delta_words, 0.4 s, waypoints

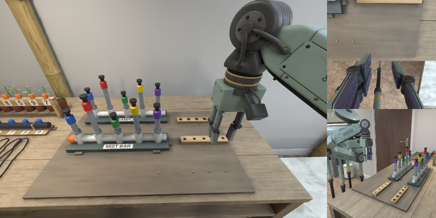R 156 264 256, 0 100 0, 100 0 2, 36. Base. Head 0 35. Camera 481, 0 58 82, 100 0 0

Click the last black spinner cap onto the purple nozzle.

done
